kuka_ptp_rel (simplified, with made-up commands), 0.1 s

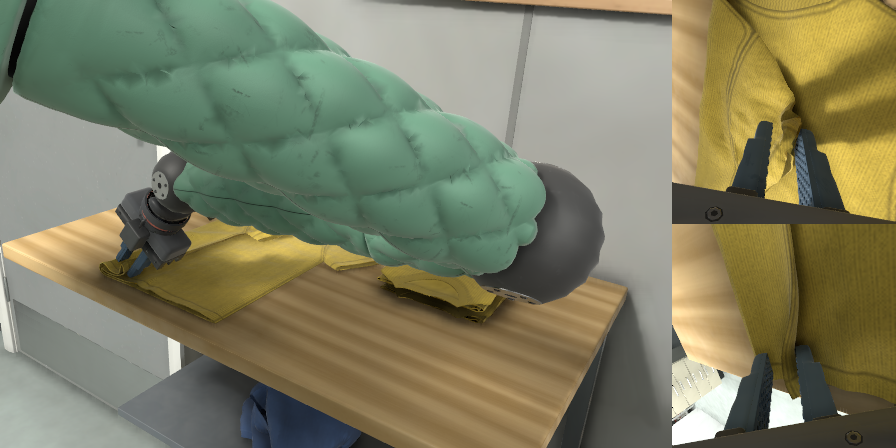R joints 60 35 -94 117 62 -44 83, 554 94 846, 0 63 -78, 0 -78 -63, 20. L joints 88 1 -126 65 86 -92 66, 861 4 850, 0 63 -77, 0 -77 -63, 20. Torso joints 783. Base. Camera -14 -658 1283, 78 51 -37, 56 -82 5

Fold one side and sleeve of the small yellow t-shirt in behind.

R: PTP_REL {A1 0.33, A2 -0.14, A3 -0.12, A4 0.07, A5 0.01, A6 -0.94, A7 0.40}
L: PTP_REL {A1 0.07, A2 0.34, A3 0.42, A4 0.41, A5 -0.02, A6 0.58, A7 0.14}
